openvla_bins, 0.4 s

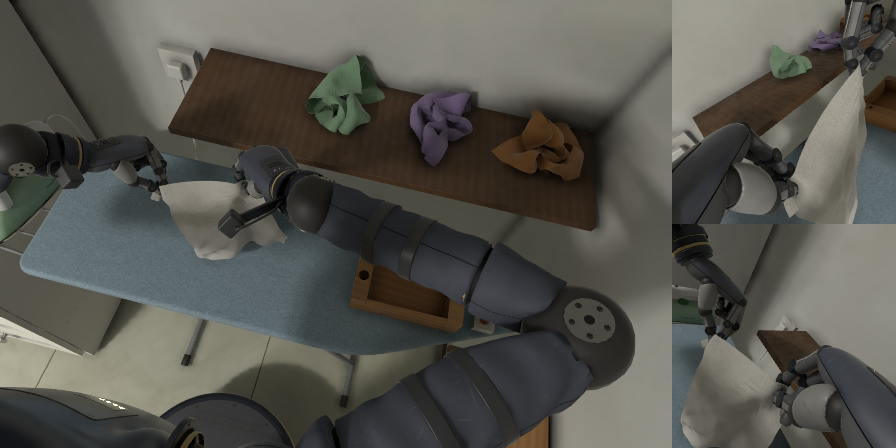R -140 -55 744, -30 29 91, -41 -90 15, 0, tips 20 55 121, 25 62 125, 5 36 117, -10 43 56, -22 42 51. L -312 -69 806, 31 54 78, -62 74 -26, 0, tips 16 -40 125, 24 -49 125, 6 -43 123, -10 -43 56, -22 -42 51. Base. Camera 1833, 7 -47 -88

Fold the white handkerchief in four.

127 130 138 118 145 165 0 128 128 128 128 128 128 128 129 129 128 128 128 128 128 128 118 115 114 147 107 119 0 128 128 128 128 128 128 128 128 128 128 128 128 128 128 128 128 128 128
